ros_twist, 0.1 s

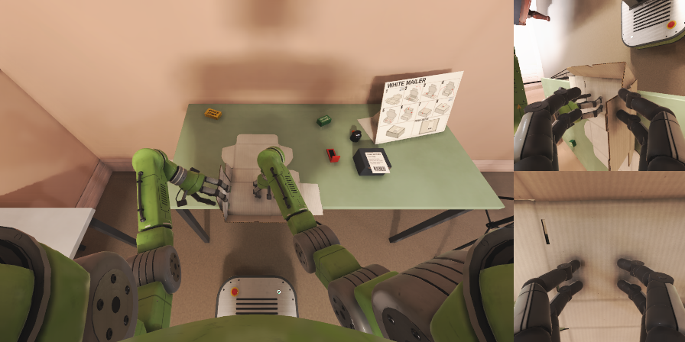R 502 -46 18, 1 1 -100, 1 100 1, 52, tips 18 -34 146, 18 34 147, -18 35 147, -18 -34 146. L 415 136 158, -10 -69 -71, 11 71 -70, 53, tips 19 34 147, 18 -35 147, -18 -35 147, -18 35 147. Base. Head 0 57. Camera 98 1 821, 54 0 -84, 0 -100 0

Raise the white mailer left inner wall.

right_twist: {linear: {x: 0.000, y: 0.000, z: 0.000}, angular: {x: 0.00, y: 0.00, z: 0.00}}
right_gripper: {position: 0.059}
right_thumb: {thumb_x: 0.000, thumb_y: 0.000, thumb_z: 0.000}
right_index: {index_x: 0.000, index_y: 0.000, index_z: 0.000}
right_middle: {middle_x: 0.000, middle_y: -0.014, middle_z: 0.005}
right_ring: {ring_x: 0.000, ring_y: 0.000, ring_z: 0.000}
left_twist: {linear: {x: -0.005, y: -0.176, z: -0.006}, angular: {x: 0.00, y: 0.00, z: 0.00}}
left_gripper: {position: 0.053}
left_thumb: {thumb_x: 0.000, thumb_y: 0.000, thumb_z: 0.000}
left_index: {index_x: 0.000, index_y: 0.000, index_z: 0.000}
left_middle: {middle_x: 0.000, middle_y: 0.000, middle_z: 0.000}
left_ring: {ring_x: 0.000, ring_y: 0.000, ring_z: 0.000}
cmd_vel: {linear: {x: 0.000, y: 0.000}, angular: {z: 0.00}}
head: {pan: 0.00, tilt: 0.00}
